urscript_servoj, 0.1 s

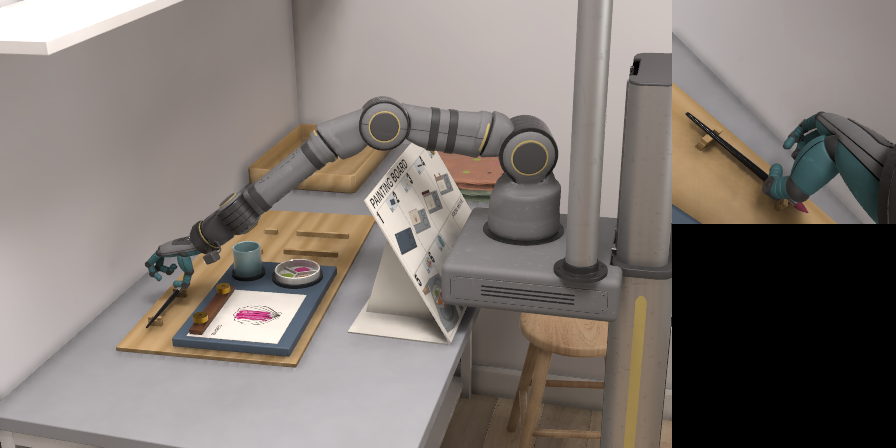R joints -16 70 9 56 89 -17 -85, 708 208 58, 28 5 -96, 96 3 28, 14, tips 15 21 91, 15 58 91, 5 36 62. Torso joints 584. Base. Camera -179 1725 885, 31 -87 -38, -95 -32 -4
servoj([-0.2746, 1.2219, 0.1531, 0.9844, 1.5580, -0.2927, -1.4750])
rq_move(211)
set_thumb([0.015, 0.021, 0.091])
set_index([0.015, 0.058, 0.091])
set_middle([0.005, 0.036, 0.062])
set_torso([0.584])
set_base([0.000, 0.000, 0.0000])

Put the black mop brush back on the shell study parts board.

servoj([-0.2715, 1.1775, 0.1575, 1.0279, 1.5622, -0.2975, -1.4780])
rq_move(193)
set_thumb([0.014, 0.015, 0.091])
set_index([0.014, 0.064, 0.091])
set_middle([0.005, 0.037, 0.062])
set_base([0.000, 0.000, -0.0001])
